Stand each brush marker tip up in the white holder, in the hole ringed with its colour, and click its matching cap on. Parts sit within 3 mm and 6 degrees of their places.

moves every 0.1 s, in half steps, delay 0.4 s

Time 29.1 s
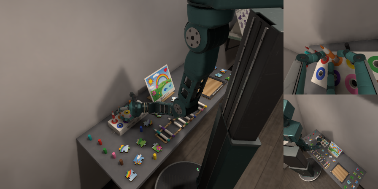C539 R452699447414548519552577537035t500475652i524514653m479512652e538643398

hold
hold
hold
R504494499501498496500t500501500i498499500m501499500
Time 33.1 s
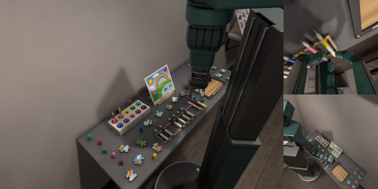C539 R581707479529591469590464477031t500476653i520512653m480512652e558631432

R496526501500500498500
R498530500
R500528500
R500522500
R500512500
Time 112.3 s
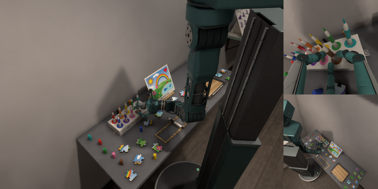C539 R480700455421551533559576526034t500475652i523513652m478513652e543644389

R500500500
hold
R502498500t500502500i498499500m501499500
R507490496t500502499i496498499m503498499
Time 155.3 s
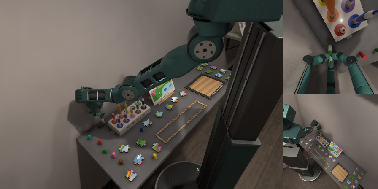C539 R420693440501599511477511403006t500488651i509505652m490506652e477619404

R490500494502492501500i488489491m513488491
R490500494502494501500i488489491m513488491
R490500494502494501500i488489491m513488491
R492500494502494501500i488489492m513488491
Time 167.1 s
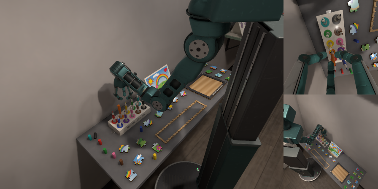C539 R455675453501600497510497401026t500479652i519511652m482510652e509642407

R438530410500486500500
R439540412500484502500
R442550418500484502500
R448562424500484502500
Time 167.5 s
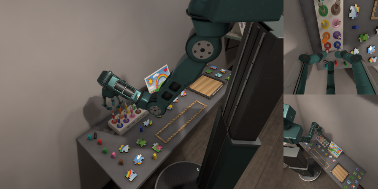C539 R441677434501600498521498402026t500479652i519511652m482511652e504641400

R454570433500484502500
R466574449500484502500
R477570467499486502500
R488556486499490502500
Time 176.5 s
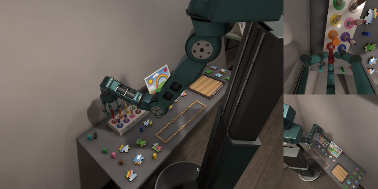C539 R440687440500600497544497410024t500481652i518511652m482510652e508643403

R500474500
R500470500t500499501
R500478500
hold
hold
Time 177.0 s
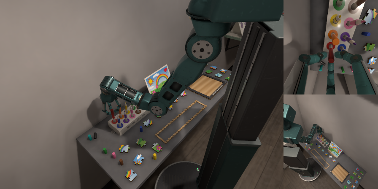C539 R440685440500600497544497410025t500479652i518511652m482510652e508643404

hold
R495488497499504504500
R490480492498508507500
R472482480496514509500
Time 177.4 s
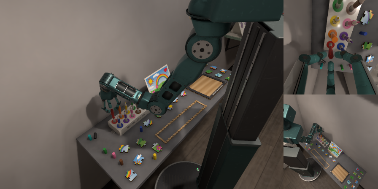C539 R440681440500600497544497410026t500479653i518511652m482510652e507642404

R452496465495518512500
R434514452495518514500
R424532445496516516500
R422544443495516514500
R424550443495516514500
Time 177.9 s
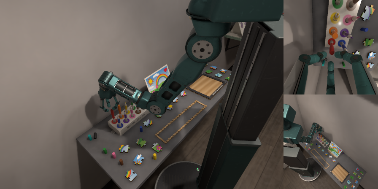C539 R436678437494600495538497407026t500479653i518511652m482510652e504641403

R429556446495516514500
R434562451495516514500
R447564462495516514500
R465560474495516514500
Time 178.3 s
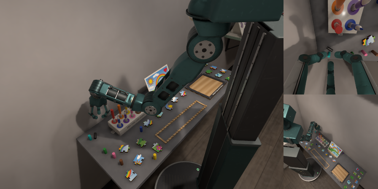C539 R420685426484598493526497404026t500479653i518510652m482510652e497637399

R482548486497512511500
R495534495498506507500
R500518500
hold
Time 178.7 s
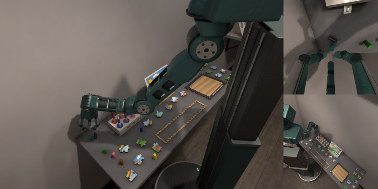C539 R407698416474596492515495401026t500479653i518510652m482510652e489632396

hold
R500500500
hold
hold
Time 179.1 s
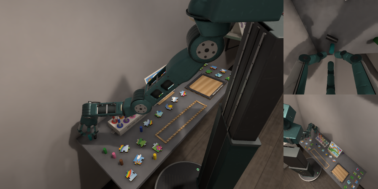C539 R406704415470595491511494401026t500479653i518510652m482510652e488632396

R500510498
R498520499
R498528499
R500530500
R500530500
R500526500
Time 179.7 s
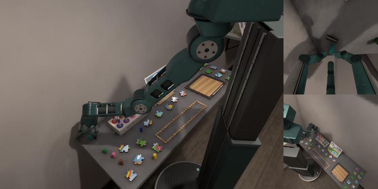C539 R406706415470595491512495401026t500479653i518510652m482510652e487631396

R500514500
hold
hold
Rt500503500i499499501m502499501
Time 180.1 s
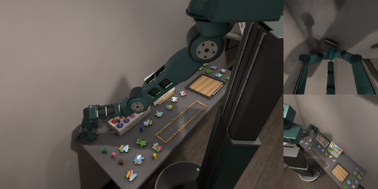C539 R405712415470595491512494401026t500479653i518510652m482510652e483627396

Rt500506500i497498501m504498501
Rm504498500
Rt500506500i495497500m506497500
Rt500506500i495497500m506497500
Rt500506500i495497500m505497500
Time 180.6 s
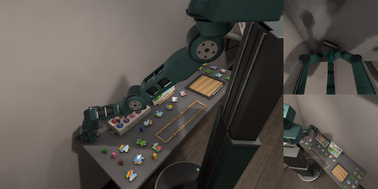C539 R405713415470595491512494401024t500480653i518510652m482510653e483627397

Rt500504498i495497497m505497497
Rt500510494i487492492m513493492
Rt500515490i480488486m520489486
Rt500517490i479488486m520489486
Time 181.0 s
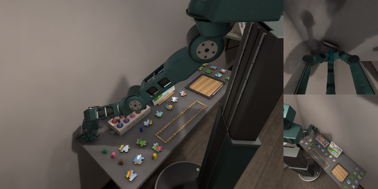C539 R405713415470595491512495401014t500486654i515508654m487508654e483627397

Rt500516491m519489488
Rm518490489
Rm517490489
hold
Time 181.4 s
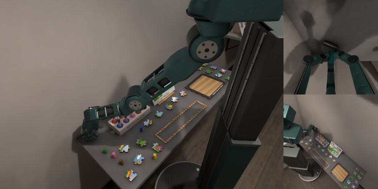C539 R406713415470595491512494401011t500487652i514508653m489506652e483627397

hold
R498488500502502500500
R500474502
R503454503500500500500
R507436511
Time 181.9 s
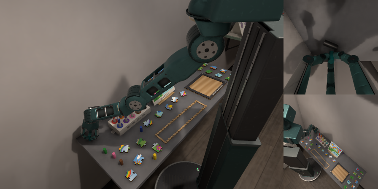C539 R406713415470595491512495401011t500487652i513508653m489506651e483627397

R515416525
R525410541i480487486
R537416559500500498500
R549424570i480487486
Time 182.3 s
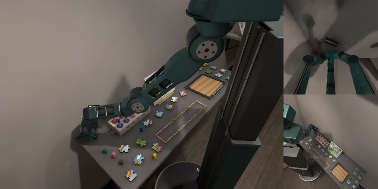C539 R406706415470595492511495401011t500487652i513508653m489506651e489632396

R559436578501500496500i480487486
R565448579502500493500i480487486
R569458580502500493500i480487486
R574464580500500494500i480487486
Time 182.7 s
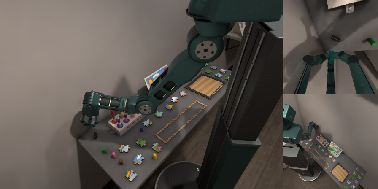C539 R412688425471595492511495401011t500487652i513508652m489506651e496637400

R580470579500500494500i480487486
R583474576501500496500i480486486
R586480573501500496500i480486486
R590482570500500494500i480486486
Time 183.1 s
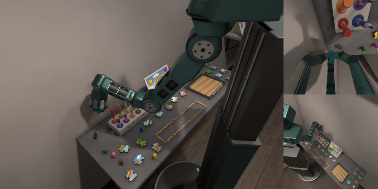C539 R426677441474596493511496401011t500487652i513508652m489506651e503640406

R593486567502500493500i480486486
R595492565502500493500i480486486m517491490
R596498561i480486486
R595502557502500493500i480486486
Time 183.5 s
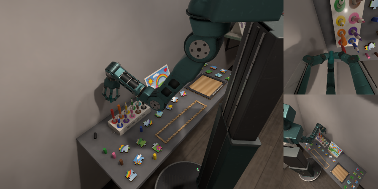C539 R443672457477597493511496401011t500487652i513508652m489506651e511642412

R584512549502500493500t501516491i480486486
R569520538502500493500t501516491i480486486
R542528520500500494500t501516491i480486486
R518528508501500496500t501516491i480486486
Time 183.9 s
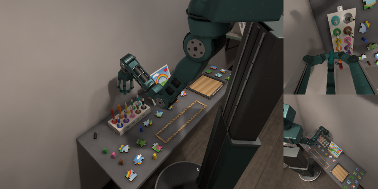C539 R463671470481598494511496401011t500487652i513508652m489506652e519644415

R504518501t501516491i481485486
R502506500t501516491i481485486
Rt501516491i481485486
R500500500t501516491i481485486
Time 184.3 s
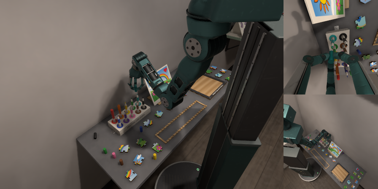C539 R476675477485599495511497401011t500487652i513508652m489506652e524645415

Rt501516491i481485486
Rt501516491i481485486
Rt501516491i481485486
Rt501516491i481485486
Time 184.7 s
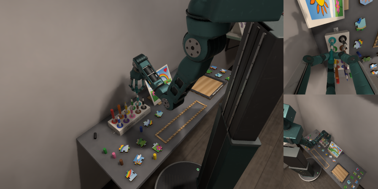C539 R476677477485599496511497401011t500487652i513508652m489506652e524646414

R500502500t501519489i477483483m520489487
R500510500t501523486i472480478m525486483
R500520500500500498500t501524485i472480476m525486481
R500526500t501524485i472480476
R500528500t501524485i472480476m525486482
R500530500t501524485i472480476
R500530500t501524485i472479476
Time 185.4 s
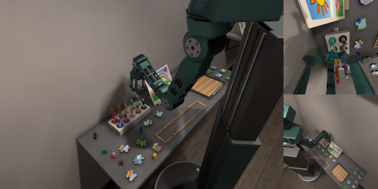C539 R476678477485599496511497401010t500487652i513508652m490506651e524646414

R500528500t501524485i472479476
R500522500t501524485i472479477
R500514500t501524485i472479477
R501510498t501523486i472479477m524486483
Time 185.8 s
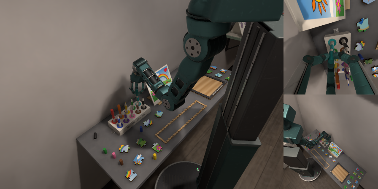C539 R476684477486599495511497401010t500487652i513508652m490506651e525646413

R500502498t501523486i472479477
R500496498t501523485i472479477
R498492500t501524485i472479477
R500490500t501524485i472479477
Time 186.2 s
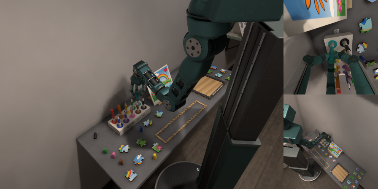C539 R476687477486599496511497401010t500487652i513508652m490506651e526647412

Rt501524485i472479476
Rt501524485i472479476
Rt501524485i472479476
Rt501524485i472479476
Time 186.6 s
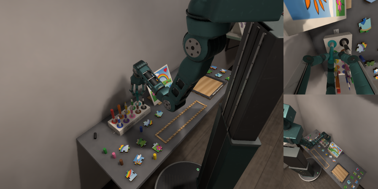C539 R476686477486599495511497401010t500487652i513508652m490506651e525647413

Rt501524485i472479476
Rt501524485i472479476
Rt501524485i472479476
Rt501524485i472479476
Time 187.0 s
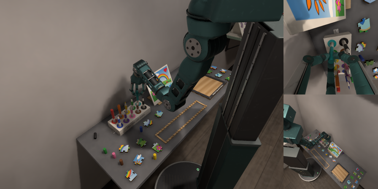C539 R476686477486599495511497401010t500487652i513508652m490506651e525647413

Rt501524485i472479476
Rt501524485i472479476m523487484
R500502500t501524485i472479476
R500506500t501520488i475482481m520489487
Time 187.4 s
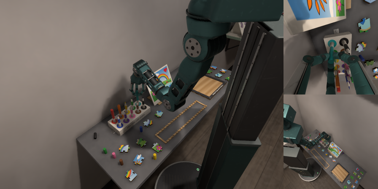C539 R476686477486599495511497401010t500487652i513508652m490506651e525647413

R500506500t500509496i489491494m509495496
Rt500499500i500500501m500500501
Rt500499500i501500500m499500500
Rt500499499i501501499m499501499
Rt500499499i501501499m498501499
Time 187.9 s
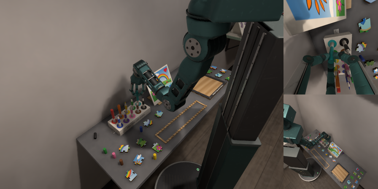C539 R476686477486599495511497401010t500487652i513508652m489506652e525647413

Rt500496499i503502499m496502499
Rt500494500i504502499m494503500
Ri503502500
Ri501501501m497502501
Ri500500501
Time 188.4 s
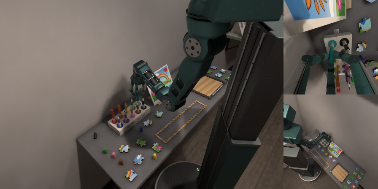C539 R476686477486599495511497401016t500484652i516509653m487507652e525647413

R500494500
R500488500
R500478500
R500470500
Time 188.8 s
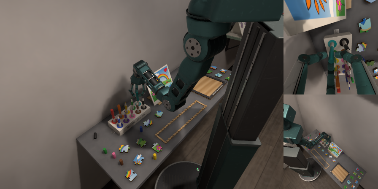C539 R476686477486599495511497401026t500479652i519511653m482510652e525647413

R500476500
hold
hold
R500500500
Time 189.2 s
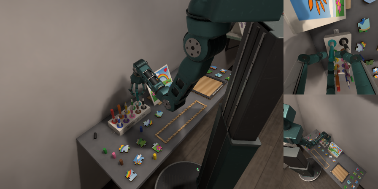C539 R476683477486599496511497401026t500479652i519511653m482511652e525646413

hold
R503492495
R505482486501498498500
R513482468501496496500
R520486448501494496500
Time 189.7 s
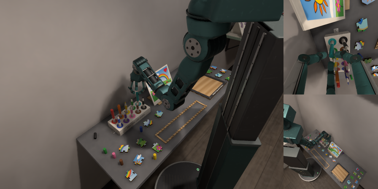C539 R476681477486599495511497401026t500479652i519511653m482511652e525646414

R527498425501494496500
R531508408503494495500
R529520400503492495500
R524528399500492494500
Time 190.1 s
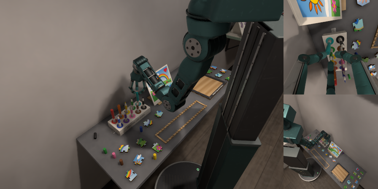C539 R479678471488599496513498401026t500479652i519511653m482511652e526647410

R514540400500494494500
R507548403500494494500
R496556410500492494500
R486564421500492494500
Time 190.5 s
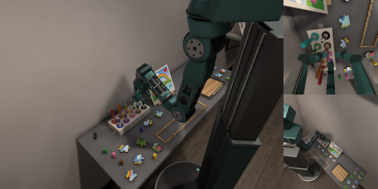C539 R484681451492600498518499402026t500479652i519511653m482511652e537651396

R481568439502492493500
R480566462503492495500
R483552482501494498500
R492538494500496498500
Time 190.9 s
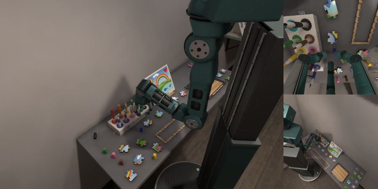C539 R484693433497600499523500403026t500479652i519511653m482511652e548651388

R498520499
R500508500
hold
hold
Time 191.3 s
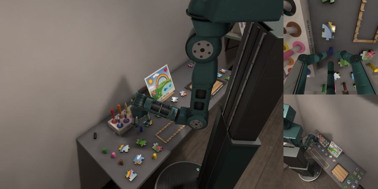C539 R481704427500600501527501404026t500479652i519511653m482511652e548651389

hold
R500508500
R502518500498498500500
R502526500
R502528500
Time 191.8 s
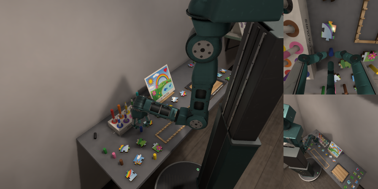C539 R481705427500600500527500404026t500479652i519511653m482511652e548651389

R500526500
R500522500
R500514500
hold
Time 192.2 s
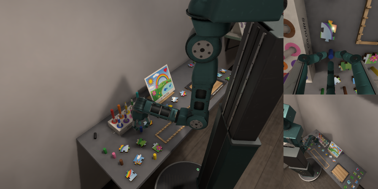C539 R481710427500600499528499404026t500479652i519511653m482511652e549651389

hold
Rt500502500i497498499m502499500
Rt500504500i495497499m504498500
Ri495497500
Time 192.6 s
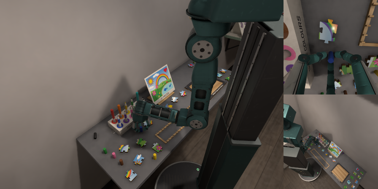C539 R481713427500600500528500404026t500479652i518511653m482510652e549651389

Rt500504500i496498500m504498500
Rt500504500i496498500m504498500
Rt500504500i496497500m504498500
Rt500502500i499500500m501500500
Rt500505498i492496496m508496496
Rt500510494i485491490m515491490
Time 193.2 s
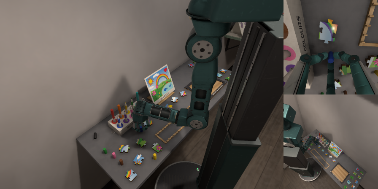C539 R481713427500600500528500404016t500483652i514508652m486508652e549651389

Rt500515491i480488486m521488486
Ri481489487
Rt500514493i482490488m519489488
hold
